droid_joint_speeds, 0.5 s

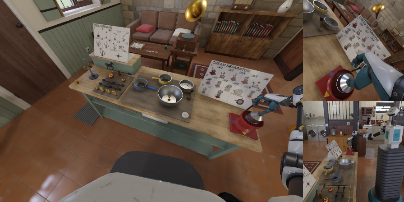R joints 36 49 65 58 -75 -30, 523 -573 218, 0 0 -100, 98 19 0, 46, tips 15 16 125, 24 77 125, 6 77 126, -10 41 61, -22 39 56. Torso joints 397. Base. Camera 72 6 733, 61 11 -79, 17 -99 -1

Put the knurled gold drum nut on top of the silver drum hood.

[-0.02, -0.04, 0.08, -0.04, -0.02, 0.05, 0.52, 0.000, 0.000, 0.000, 0.000, 0.000, 0.000, 0.000, 0.000, 0.000, 0.000, 0.001, 0.007, 0.002, 0.000, 0.003, 0.000, 0.000, 0.000, 0.000]
